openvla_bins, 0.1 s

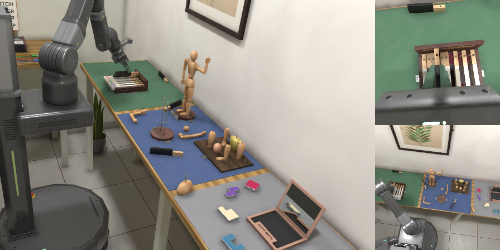R -330 -309 1948, 35 67 66, 47 49 -74, 10. Base. Camera 799, 13 -87 -48

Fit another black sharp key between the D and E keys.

128 128 127 128 128 128 0 128 128 128
